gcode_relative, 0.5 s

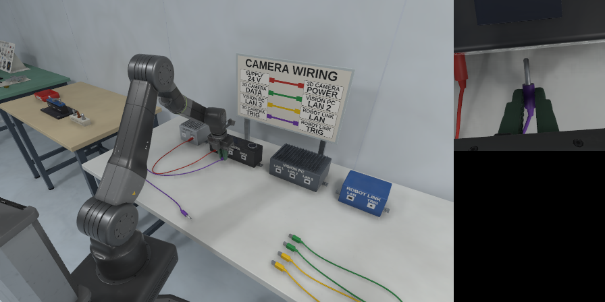R 641 -115 48, 17 -5 -98, -27 -96 0, 12. Base. Camera -287 -492 727, 78 30 -54, 35 -94 -2

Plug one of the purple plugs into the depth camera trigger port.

G91 G1 X10.1 Y-3.2 Z0.1 A-0.1 B-0.1 C0.2 S0.0
